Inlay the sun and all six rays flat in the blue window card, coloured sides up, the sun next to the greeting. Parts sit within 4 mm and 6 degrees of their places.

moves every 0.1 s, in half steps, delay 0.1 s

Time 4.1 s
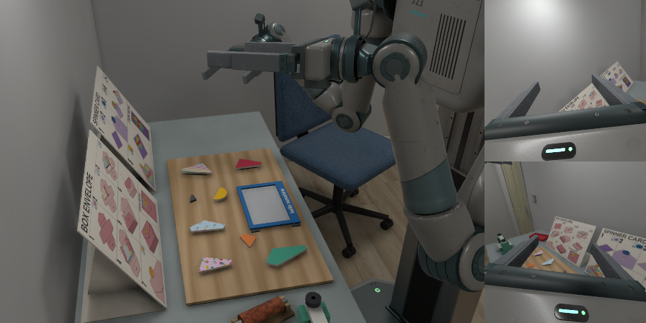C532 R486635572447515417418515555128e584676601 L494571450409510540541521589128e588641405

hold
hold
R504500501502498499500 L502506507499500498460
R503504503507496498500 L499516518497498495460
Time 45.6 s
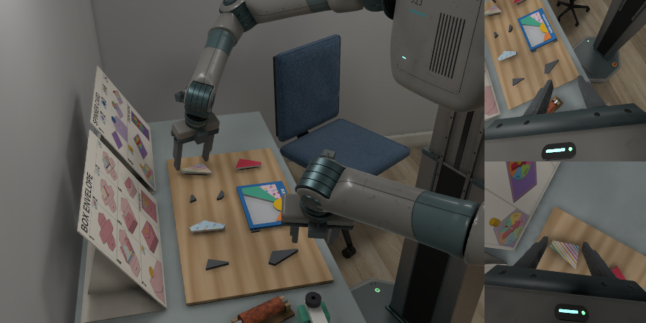C532 R459705573483595527585500553084e498605627 L535672450505586550599500490061e604604373

R503514497
R503512497
R502508499
R502504500
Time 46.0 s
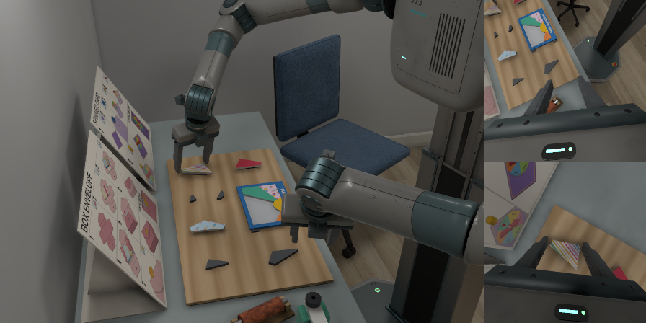C532 R459707573483595528585500553084e498606626 L535672450505586550599500490061e604604373

hold
hold
R502498500500500500490
hold
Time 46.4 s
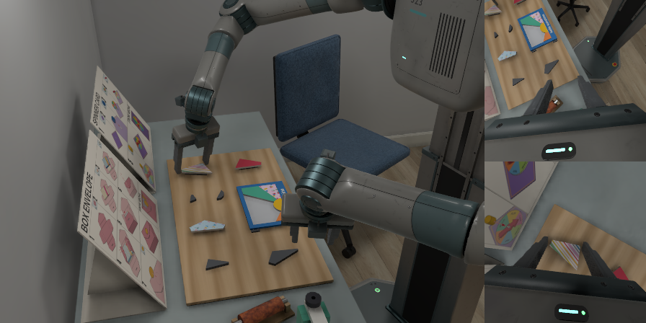C532 R459708573483595527585500553084e498606626 L535672450505586550599500490061e604604373

hold
R502498499
hold
hold
